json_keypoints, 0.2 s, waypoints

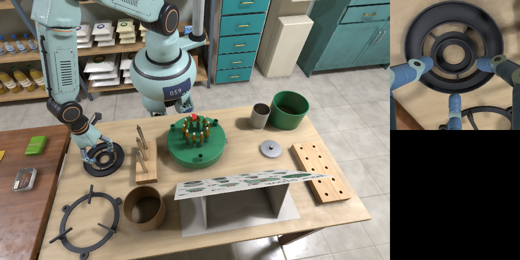R 211 -426 72, 0 1 -100, 97 25 0, 61, tips 0 -39 146, 33 19 147, -33 19 147. Base. Camera 778 -304 766, -52 30 -80, 51 86 -1
{"arm": {"points": [211.7, -427.2, 191.8, 172.0, -436.3, 71.9, 250.3, -415.7, 71.7], "thumb": [0.0, -38.6, 146.4], "index": [33.1, 19.4, 146.7], "middle": [-33.5, 19.2, 146.5]}, "base": [0.0, 0.0, 0.000]}

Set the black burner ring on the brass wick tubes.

{"arm": {"points": [211.7, -427.2, 174.6, 172.1, -436.6, 54.7, 250.3, -417.0, 54.5], "thumb": [0.0, -38.2, 146.4], "index": [33.2, 19.4, 146.6], "middle": [-33.5, 18.7, 146.5]}, "base": [-0.2, -0.1, 0.000]}
